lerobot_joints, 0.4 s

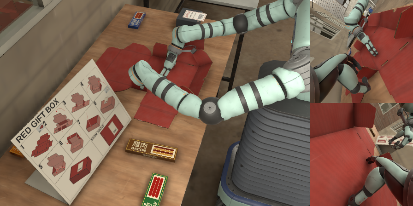R joints 57 18 -38 65 82 -69 -33, 585 -7 -3, 21 -1 -98, 14 99 2, 81, tips 13 -32 88, 18 110 90, 3 111 91. L joints 61 41 -34 63 115 -78 -48, 628 173 90, 21 -10 -97, -13 98 -13, 14, tips 14 -20 91, 15 -58 91, 5 -36 62. Torso joints 219. Base. Camera 248 1127 1033, 23 -66 -72, -94 -33 0
{"right_j1.pos": 56.7, "right_j2.pos": 18.2, "right_j3.pos": -38.1, "right_j4.pos": 64.6, "right_j5.pos": 82.0, "right_j6.pos": -68.9, "right_j7.pos": -33.3, "right_grip.pos": 100, "right_thumb_x.pos": 12.7, "right_thumb_y.pos": -31.5, "right_thumb_z.pos": 88.2, "right_index_x.pos": 17.6, "right_index_y.pos": 110.4, "right_index_z.pos": 90.1, "right_middle_x.pos": 3.4, "right_middle_y.pos": 110.8, "right_middle_z.pos": 90.8, "left_j1.pos": 60.6, "left_j2.pos": 40.6, "left_j3.pos": -34.4, "left_j4.pos": 63.3, "left_j5.pos": 115.2, "left_j6.pos": -78.0, "left_j7.pos": -47.6, "left_grip.pos": 18, "left_thumb_x.pos": 13.8, "left_thumb_y.pos": -20.1, "left_thumb_z.pos": 90.7, "left_index_x.pos": 14.6, "left_index_y.pos": -58.1, "left_index_z.pos": 91.5, "left_middle_x.pos": 5.0, "left_middle_y.pos": -36.3, "left_middle_z.pos": 62.2, "t1.pos": 218.9, "forward.pos": 0.0, "left.pos": 0.0, "turn_left.pos": 0.0}

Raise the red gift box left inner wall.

{"right_j1.pos": 56.4, "right_j2.pos": 17.3, "right_j3.pos": -38.3, "right_j4.pos": 62.1, "right_j5.pos": 81.6, "right_j6.pos": -67.7, "right_j7.pos": -35.2, "right_grip.pos": 100, "right_thumb_x.pos": 18.8, "right_thumb_y.pos": -21.6, "right_thumb_z.pos": 95.3, "right_index_x.pos": 19.8, "right_index_y.pos": 106.9, "right_index_z.pos": 92.8, "right_middle_x.pos": 5.3, "right_middle_y.pos": 103.7, "right_middle_z.pos": 94.5, "left_j1.pos": 51.1, "left_j2.pos": 47.9, "left_j3.pos": -29.0, "left_j4.pos": 65.6, "left_j5.pos": 123.9, "left_j6.pos": -83.4, "left_j7.pos": -54.3, "left_grip.pos": 18, "left_thumb_x.pos": 13.5, "left_thumb_y.pos": -20.2, "left_thumb_z.pos": 90.7, "left_index_x.pos": 14.6, "left_index_y.pos": -58.1, "left_index_z.pos": 91.4, "left_middle_x.pos": 5.0, "left_middle_y.pos": -36.3, "left_middle_z.pos": 62.3, "t1.pos": 217.9, "forward.pos": 0.0, "left.pos": 0.0, "turn_left.pos": 0.0}
